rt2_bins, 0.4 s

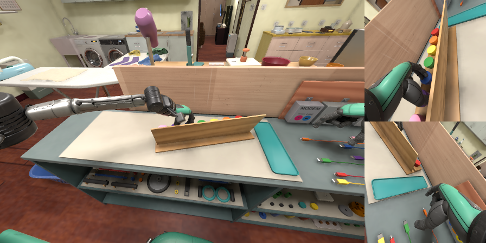R 528 -423 140, 1 1 -100, 72 70 1, 52, tips 15 1 124, 15 93 126, 6 44 74, -10 40 66, -22 40 59. L 536 98 74, 4 -1 -100, -81 59 -4, 50, tips 15 -13 124, 24 -78 125, 6 -78 124, -10 -41 65, -21 -40 58. Base. Head 12 34. Camera 155 18 465, 72 17 -68, 20 -98 -3

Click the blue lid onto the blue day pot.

0 128 128 128 128 128 128 118 128 128 128 128 128 128 128 128 128 128 128 128 128 128 128 128 130 162 128 128 128 110 128 128 128 128 127 128 128 128 128 128 129 129 128 129 129 128 128 128 128 128
